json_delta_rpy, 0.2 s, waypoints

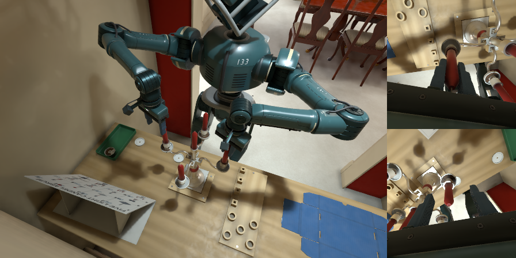R 426 -159 361, 0 0 -100, -31 -95 0, 66. L 393 120 325, 1 -4 -100, -31 -95 3, 20. Base. Camera 840 176 961, -59 -26 -77, -41 91 1

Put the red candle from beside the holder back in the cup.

{"right": {"position": {"x": 0.3, "y": -0.2, "z": 0.2}, "rotation": {"roll": -0.2, "pitch": 0.0, "yaw": 0.2}}, "left": {"position": {"x": 0.1, "y": 0.0, "z": -11.5}, "rotation": {"roll": 0.5, "pitch": 0.3, "yaw": 0.6}, "grip": 0.13}, "base": {"forward": -0.1, "left": 0.0, "turn_left": 0.0}}
